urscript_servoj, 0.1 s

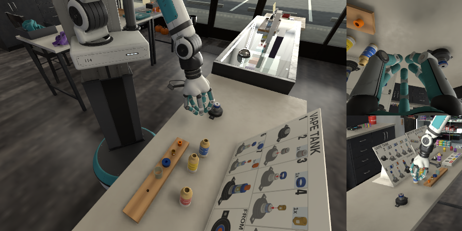R joints -37 30 119 1 14 -53, 484 322 991, 24 18 -95, -1 98 19, 21, tips 0 -19 146, 16 -5 145, 11 14 145, -11 15 145, -16 -5 145. Torso joints 803. Camera 904 21 1434, -67 29 -69, 38 92 1
servoj([-0.6453, 0.5241, 2.0686, 0.0179, 0.2400, -0.9270])
rq_move(221)
set_thumb([0.000, -0.019, 0.146])
set_index([0.016, -0.005, 0.145])
set_middle([0.011, 0.014, 0.145])
set_ring([-0.011, 0.015, 0.145])
set_little([-0.016, -0.005, 0.145])
set_torso([0.803])

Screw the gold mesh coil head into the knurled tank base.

servoj([-0.5472, 0.5084, 2.0999, 0.0157, 0.2183, -1.1291])
rq_move(217)
set_thumb([0.000, -0.021, 0.146])
set_index([0.019, -0.006, 0.146])
set_middle([0.012, 0.015, 0.146])
set_ring([-0.012, 0.016, 0.146])
set_little([-0.019, -0.006, 0.146])
